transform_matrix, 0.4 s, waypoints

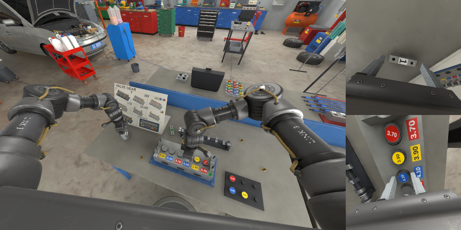R 395 -50 98, 0 0 -100, -97 23 0, 39. L 544 399 40, 0 0 -100, 93 37 0, 96. Base. Camera 128 9 738, 66 7 -75, 11 -99 0
right matrix: -0.228 -0.974 0.004 0.395 -0.974 0.228 -0.001 -0.050 0.001 -0.004 -1.000 0.098; gripper: 0.039
left matrix: -0.367 0.930 -0.002 0.544 0.930 0.367 -0.002 0.399 -0.001 -0.002 -1.000 0.040; gripper: 0.096
base: 0.000 0.000 0.000

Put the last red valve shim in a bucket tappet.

right matrix: -0.228 -0.974 0.004 0.388 -0.974 0.228 -0.001 -0.081 0.000 -0.004 -1.000 0.128; gripper: 0.042
left matrix: -0.367 0.930 -0.002 0.545 0.930 0.367 -0.002 0.398 -0.001 -0.002 -1.000 0.040
base: 0.000 0.000 -0.001
